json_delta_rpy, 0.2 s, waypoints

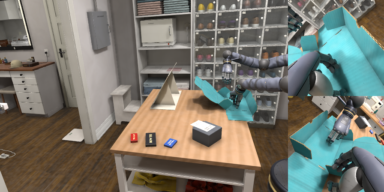R 620 -182 966, 0 0 -100, -4 100 0, 29, tips 15 24 125, 21 67 126, 4 68 126, -13 69 122, -27 73 109. L 571 40 858, 11 0 -99, -14 99 -1, 49, tips 15 -15 124, 23 -80 125, 7 -76 125, -10 -41 61, -22 -40 55. Base. Camera 725 1599 1523, 31 -88 -36, -95 -30 -7

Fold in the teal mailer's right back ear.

{"right": {"position": {"x": 0.3, "y": 31.6, "z": 0.0}, "rotation": {"roll": 0.2, "pitch": 1.2, "yaw": 0.5}, "grip": 0.22, "thumb": {"thumb_x": 0.0, "thumb_y": 3.7, "thumb_z": -1.0}, "index": {"index_x": 0.0, "index_y": -2.0, "index_z": -0.5}, "middle": {"middle_x": 0.0, "middle_y": -0.4, "middle_z": 0.0}, "ring": {"ring_x": 0.0, "ring_y": 0.1, "ring_z": 0.0}, "little": {"little_x": 0.0, "little_y": -2.8, "little_z": 0.0}}, "left": {"position": {"x": -0.5, "y": 3.6, "z": -19.8}, "rotation": {"roll": 1.0, "pitch": 1.2, "yaw": -0.3}, "grip": 0.35, "thumb": {"thumb_x": 0.1, "thumb_y": -4.2, "thumb_z": -0.2}, "index": {"index_x": 0.4, "index_y": 2.5, "index_z": 0.4}, "middle": {"middle_x": 0.0, "middle_y": 0.1, "middle_z": 0.0}, "ring": {"ring_x": 0.5, "ring_y": 0.5, "ring_z": -0.4}, "little": {"little_x": 0.2, "little_y": 0.0, "little_z": -0.6}}, "base": {"forward": 0.0, "left": 0.0, "turn_left": -0.1}}
